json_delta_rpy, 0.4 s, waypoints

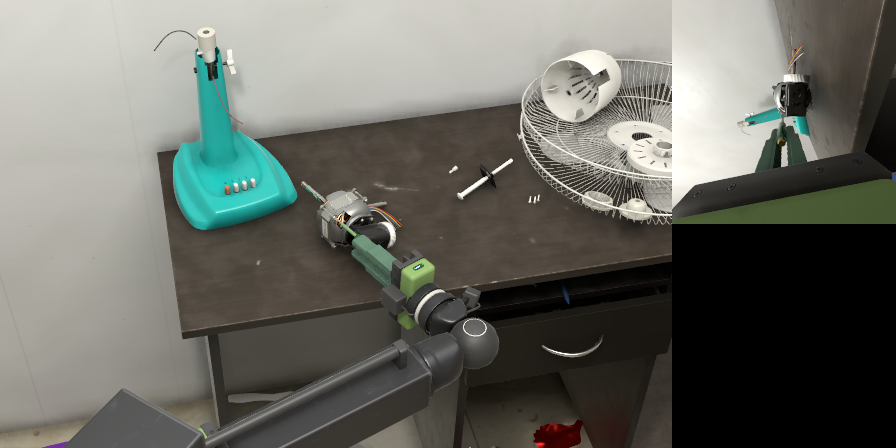R -43 -804 76, 95 -32 -2, 0 6 -100, 11. Camera -718 263 1314, 41 -60 -68, -83 -55 -1

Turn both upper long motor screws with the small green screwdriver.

{"arm": {"position": {"x": -0.2, "y": 0.0, "z": -3.0}, "rotation": {"roll": -18.5, "pitch": 7.0, "yaw": -0.9}, "grip": 0.00}}
